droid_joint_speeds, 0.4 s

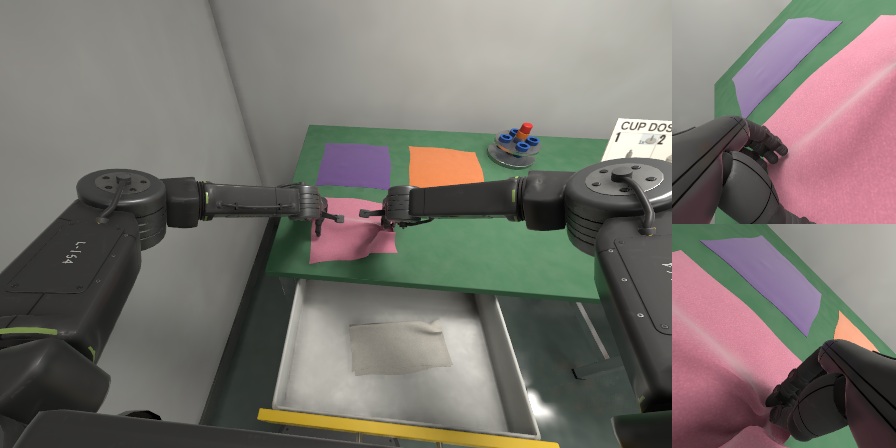R joints 90 22 -122 86 -133 50 -87, 603 -88 888, 0 1 -100, 100 -5 0, 0, tips 10 34 103, 19 41 105, 3 46 105, -10 39 102, -23 40 92. L joints 79 26 -110 83 41 -51 80, 608 92 870, 0 0 -100, -100 5 0, 66, tips 13 0 104, 18 -79 105, 3 -79 106, -11 -79 103, -23 -80 90. Torso joints 776. Base. Head 5 50. Camera 132 7 1442, 64 6 -77, 9 -100 0

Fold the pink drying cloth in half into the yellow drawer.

[0.00, 0.00, 0.00, 0.00, 0.00, 0.00, 0.00, 1.00, 0.000, 0.000, 0.000, 0.000, 0.000, 0.000, 0.000, 0.000, 0.000, 0.000, 0.000, 0.000, 0.000, 0.000, 0.000, -0.01, 0.01, 0.01, 0.02, -0.04, 0.02, 0.02, 0.00, 0.000, 0.020, -0.002, 0.000, -0.020, -0.002, 0.000, -0.021, 0.000, 0.000, -0.020, 0.000, -0.002, -0.016, -0.008, 0.000, 0.000, 0.000, 0.000, 0.00, 0.00]
